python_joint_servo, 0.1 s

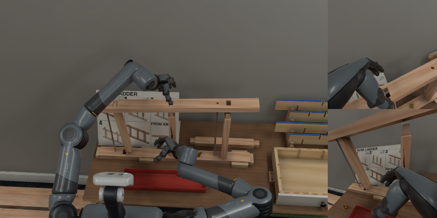R joints 48 83 -59 135 46 -31 101, 528 -70 194, 0 71 -71, 100 0 0, 69, tips 17 4 124, 27 89 125, 6 89 124, -13 40 66. L joints 116 30 -71 48 -87 73 -127, 640 -133 461, 0 -35 -94, -100 1 0, 82, tips 17 2 124, 28 -96 125, 6 -96 124, -13 -40 66. Torso joints 524. Base. Camera -588 -267 1692, 68 9 -73, 8 -100 -5
right.servo_j([0.836, 1.450, -1.024, 2.362, 0.808, -0.544, 1.769])
right.gripper.move(0.069)
right.move_thumb(0.017, 0.004, 0.124)
right.move_index(0.027, 0.089, 0.125)
right.move_middle(0.006, 0.089, 0.124)
right.move_ring(-0.013, 0.040, 0.066)
left.servo_j([2.018, 0.517, -1.241, 0.835, -1.521, 1.279, -2.211])
left.gripper.move(0.082)
left.move_thumb(0.017, 0.002, 0.124)
left.move_index(0.028, -0.096, 0.125)
left.move_middle(0.006, -0.096, 0.124)
left.move_ring(-0.013, -0.040, 0.066)
torso.move(0.524)
base.move(0.000, 0.000, 0.000)

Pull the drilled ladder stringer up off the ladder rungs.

right.servo_j([0.845, 1.307, -1.009, 2.322, 0.728, -0.595, 1.853])
right.gripper.move(0.070)
right.move_index(0.028, 0.089, 0.125)
right.move_ring(-0.013, 0.041, 0.066)
left.servo_j([1.999, 0.534, -1.241, 0.872, -1.523, 1.263, -2.190])
left.gripper.move(0.081)
left.move_middle(0.006, -0.096, 0.125)
